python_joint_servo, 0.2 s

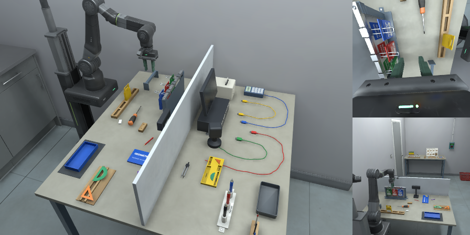R joints -2 25 75 0 79 -90, 549 -50 287, 1 1 -100, -100 -2 -1, 36. Torso joints 485. Base. Camera 1281 -1401 1162, -30 71 -64, 93 36 -4
arm.servo_j([-0.029, 0.444, 1.307, 0.006, 1.382, -1.562])
arm.gripper.move(0.036)
torso.move(0.485)
base.move(0.000, 0.000, 0.000)

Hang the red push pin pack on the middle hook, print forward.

arm.servo_j([-0.007, 0.381, 1.335, 0.005, 1.423, -1.584])
